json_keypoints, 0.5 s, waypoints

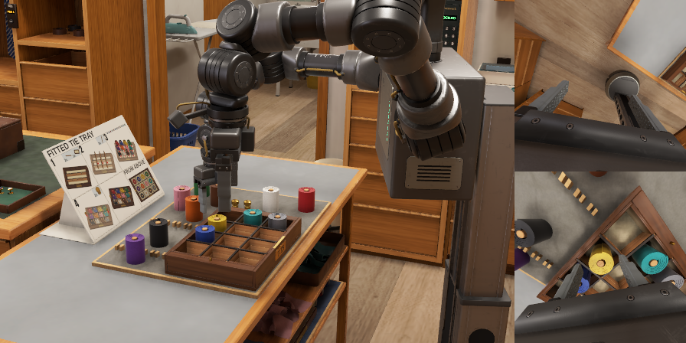R 561 -237 124, 1 0 -100, -77 -64 -1, 66. L 449 474 444, 0 0 -100, 0 -100 0, 110. Base. Camera 328 1629 894, 6 -94 -34, -100 -6 0
{"right": {"points": [560.1, -237.3, 243.8, 594.4, -209.7, 124.3, 528.1, -264.3, 123.4]}, "left": {"points": [449.0, 473.7, 564.3, 448.9, 408.6, 444.4, 448.9, 538.6, 444.3]}, "base": [0.0, 0.0, 0.000]}

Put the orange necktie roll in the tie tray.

{"right": {"points": [645.2, -394.0, 235.9, 681.1, -364.9, 115.8, 609.6, -423.7, 115.9]}, "left": {"points": [449.0, 473.1, 564.5, 449.0, 408.1, 444.5, 449.0, 538.1, 444.5]}}
